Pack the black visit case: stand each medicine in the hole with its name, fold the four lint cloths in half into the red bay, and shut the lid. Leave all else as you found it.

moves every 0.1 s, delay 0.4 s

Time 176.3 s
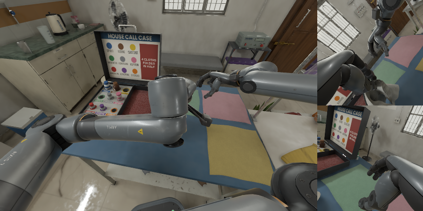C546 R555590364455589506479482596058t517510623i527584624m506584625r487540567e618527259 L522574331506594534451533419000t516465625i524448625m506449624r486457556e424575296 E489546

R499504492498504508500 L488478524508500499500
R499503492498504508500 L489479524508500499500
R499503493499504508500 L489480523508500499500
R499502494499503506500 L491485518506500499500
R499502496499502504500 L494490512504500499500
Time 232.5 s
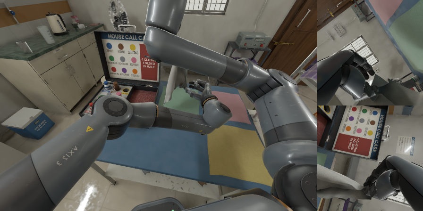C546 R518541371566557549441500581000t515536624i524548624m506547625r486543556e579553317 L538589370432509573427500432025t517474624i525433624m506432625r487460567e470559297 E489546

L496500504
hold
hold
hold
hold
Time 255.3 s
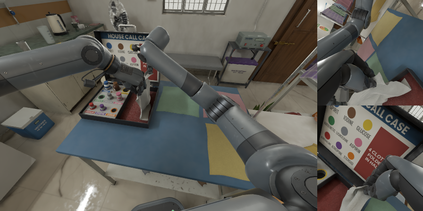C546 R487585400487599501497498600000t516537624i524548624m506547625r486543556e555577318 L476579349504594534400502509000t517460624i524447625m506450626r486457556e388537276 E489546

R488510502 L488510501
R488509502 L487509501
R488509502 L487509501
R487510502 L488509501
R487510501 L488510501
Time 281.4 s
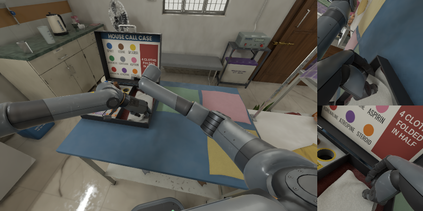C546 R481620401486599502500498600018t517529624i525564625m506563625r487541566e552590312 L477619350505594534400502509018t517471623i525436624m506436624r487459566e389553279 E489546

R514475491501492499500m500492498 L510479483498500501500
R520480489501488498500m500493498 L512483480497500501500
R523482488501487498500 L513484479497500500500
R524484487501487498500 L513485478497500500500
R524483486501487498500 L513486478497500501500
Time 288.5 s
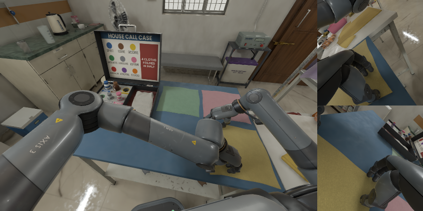C546 R571626336501600500401501517045t517517624i527580625m506578625r487541566e613593250 L561626289500600500401500517045t517483624i526422625m506423625r487459566e450559302 E489546

Rt500505500m500495500 L498504500500500502500m500505500
Rt500505500m500495500 Lt500496500m500505500
Rt500505500m500495500 Lt500496500i500501500m500505500
Rt500505500m500494500 Lt500496500m500505500
Rt500505500m500499500 Lt500496500m500505500
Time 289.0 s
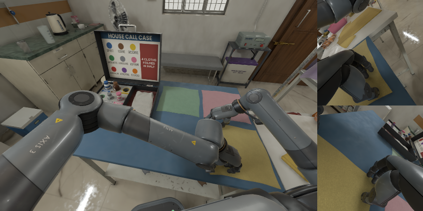C546 R572626336501600500401501517036t517523624i527580625m506571625r487541566e613593250 L561626289500600500401500517036t517478624i526421625m506430625r487459566e450559302 E489546

Rt500505500i500501500m500499499 Lt500496500i500501500m500505500
R503503500t500505500i500501500 Lt500496500m500505500
Rt500505500 Lt500496500m500506500
Rt500505500m500499500 Lt500496500m500506500
Rt500506500 Lt500495500m500506500
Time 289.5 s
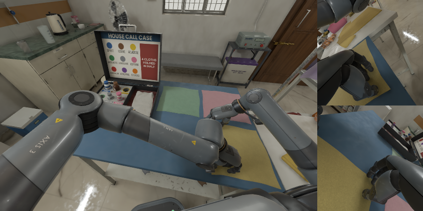C546 R571626336501600500401501517027t517531624i526579625m506569625r487541566e614593250 L561626289500600500401500517027t517473624i527420625m506438625r487459566e451559302 E489546

Rt500506499 Lt500495500m500501499
Rt500507499i500500499 L498504500t500495500i500499500
Rt500508499 Lt500495500
Lt500494500
Rt500506500i500500501 Lt500494500
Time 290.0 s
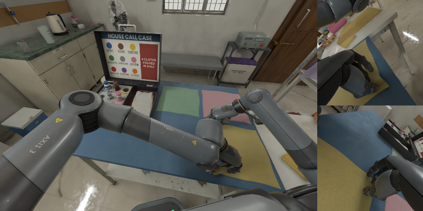C546 R572626336501600500401501517023t517536625i527581625m506569625r487541566e613593250 L561626289500600501401499517019t517467624i526422625m506443626r487459566e450559302 E489546

Rt501507497i500496500m500496499 Lt500496498i500502499m500502499
Rt501514495i499492500m500492498r500500497 Lt501489496i500506499m500506498r500500499
Rt502517492i499490499m500490497 Lt502483494i499509499m500509497r500500497
Rt501511495r500500497 Lt502483494i499508500m500509497
Rr500500497 Lr500500497
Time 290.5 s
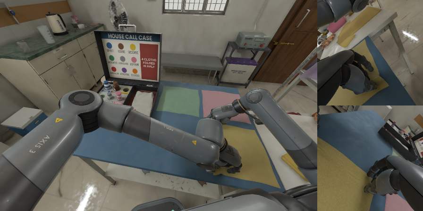C546 R572626336502600500401502517017t517542625i527581625m506569625r487541566e614593250 L561626289499600501401499517016t517464625i527420625m506442625r487459566e451558302 E489546

Rt498490505i500501501m500499502r500500503 Lm500508497r500500497
Li500503499
Ri500502500m500498501 Li500503499r500500497
Rm500495500 Lt501492497i500503499
Rm500495500 Lr500499497
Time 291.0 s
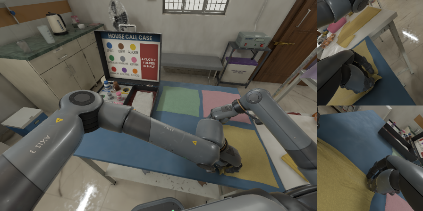C546 R572627336501600500401501517000t519557619i526575624m506561623r487541562e613593250 L561626289499600501401499517000t518453621i526428624m506444624r487459563e451558302 E489546

Rm500495500
Rm500494500 Lm500508496r500499498
R501502500t500501499i500500501m500498499 Lr500499498
R502500500t501508497i500496500m500496497r500500499 L499502500
R502497500t502514495i499493499m500494496r500500497 L499501500
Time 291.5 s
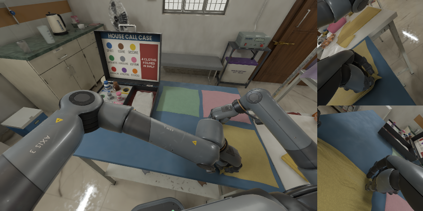C546 R572627336501600500401501517004t517547624i526576624m506557625r487541566e613593250 L561626289499600501401499517000t518451621i526432623m506445624r487459558e451558302 E489546

R501493500t502515494i499492498m500493496 L499499500
R499490500i500495499m500493497r500500497 L499497500m500508497
R499491500t498492502i500499501m500497501r500500503 L499496500t500495498
R500494500i500499502 L500497500
R500497500t498491503i500498501m500497501 Li500501500
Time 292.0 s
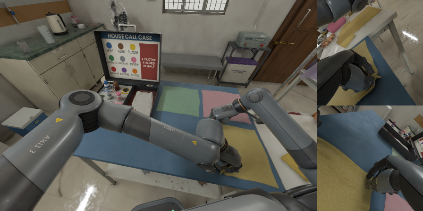C546 R572626335502600500401502517000t518552622i526571624m506555624r487541565e613593250 L561626288498600500401498517000t518449620i525432623m506448623r486458556e450558302 E489546

Rt498491502i500495500m500500501r500500501 L500500500t500495498m500504498
Ri499494500
Ri499495500 Li500502500
Ri499495500m500502500
Ri499494500 Lt500495498m500505498
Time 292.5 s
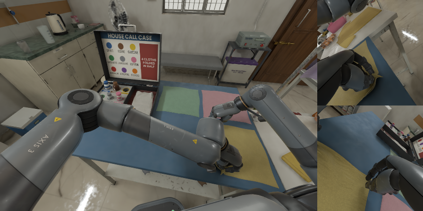C546 R572622335502600500401502517000t519550622i525568625m506550624r487541567e614592251 L561624288498600500401498517000t519448620i526431623m506450623r486458556e450558302 E489546

Ri499494500
Rt498488501i500498499m500509501 Lt500494498
Rt499485501i500505499m500515501 Li500502500
Rt499484501i501511500m500518502 Lm500505498
R501500500t500480500i502516500m500517500 Lt500494497
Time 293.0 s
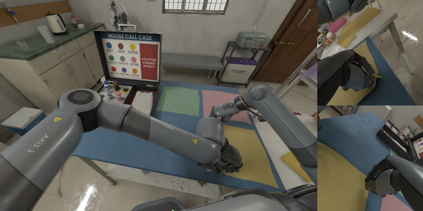C546 R572622335502600500401502517000t518547622i525560625m506549624r487541567e614592251 L561624289498600500401498517000t519448620i525432624m506450623r486458556e450558302 E489546

R501500500500500501500t500479500i502517500m500518500 Lt500493497i500503499m500506497
Rt500482500i501514500m500515500
Ri501509500
R501501500m500504500
hold
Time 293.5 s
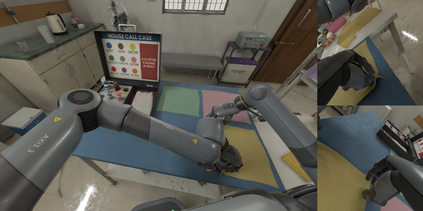C546 R572622336502600500401502517030t517525624i526571625m506571625r487541567e614592251 L561624289498600500401498517000t519448620i525432624m506450623r486458556e450558302 E489546

hold
R500500500500500501500
hold
R501500499
hold
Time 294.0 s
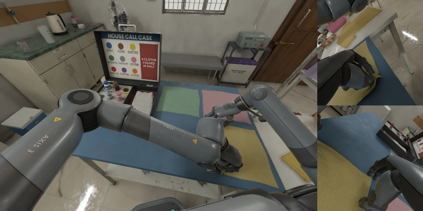C546 R572623336501600500401501517057t517510624i527583625m506583625r487541567e614592250 L561624289498600500401498517000t519447621i525432624m506450623r486458556e450558302 E489546

R500500500
hold
R500500500500500501500
hold
hold
R499503499
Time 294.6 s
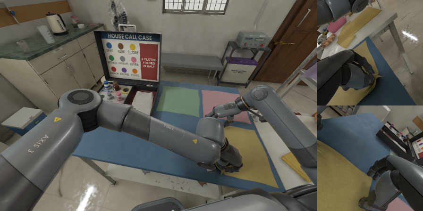C546 R573623335500600500401500517057t517510624i527583625m506583625r487541567e614592250 L561624289498600500401498517000t519447621i525432624m506450623r486458556e450558302 E489546

R499506498
R498508498
R497508497
R498507498
R498505499
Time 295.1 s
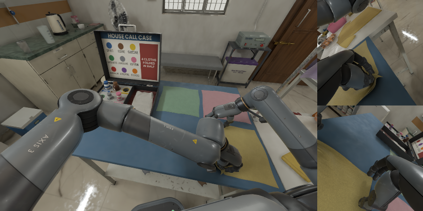C546 R573624335499600500401499517057t517510624i527583625m506583625r487541567e613593250 L561624289498600500401498517000t519447621i525432624m506450623r486458556e450558302 E489546

R499502499
hold
R500502499500500499500t500501500m500501500
hold
hold
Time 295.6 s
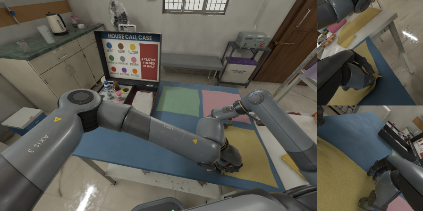C546 R572627334499600500401499517057t517510624i527583625m506582624r487541567e613594248 L561624289498600500401498517000t519447621i525432624m506450623r486458556e450558302 E489546

Rt500504500i500497500m500498500
Rt500505500i500495500m500495500
hold
R500502500t500505500i500495500m500495500
Ri500495500m500495500
Rt500504500m500495500
Rt500505500i500495500m500495500
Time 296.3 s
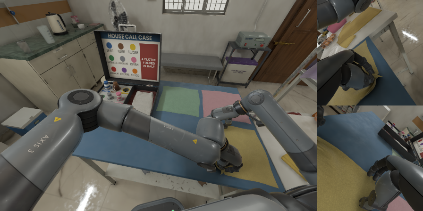C546 R572627334500600500402499517055t517511624i527582625m506582624r487541567e613594248 L561624289498600500401498517000t519447621i525432624m506450623r486458556e450558302 E489546

Rm500495500
Rt500505500i500495500m500495500
Rt500505500m500495500
Rt500505500i500495500m500495500
Rt500505500i500495500m500495500
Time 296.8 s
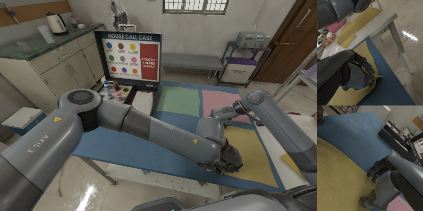C546 R571627334500600500401500517047t516514624i527580625m506575624r487541567e613594248 L561624289498600500401498517000t519447621i525432624m506450623r486458556e450558302 E489546

Rt501506500i500495500m500494500
Rt501506500i499494500m500494500
Rt501507500i499494500m500494500
Rt500507499i499494499m500493499
Rt500507499i499493499m500498499
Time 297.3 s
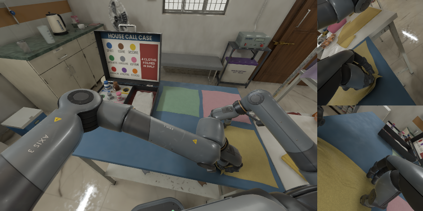C546 R571627334500600500401500517040t516517624i526577625m506569625r487541567e613594248 L561624289498600500401498517000t519447621i525432624m506450623r486458556e451558302 E489546

Rt500507499
Ri500496500
Rt500501500i500496500
Ri500496500
Ri500495500
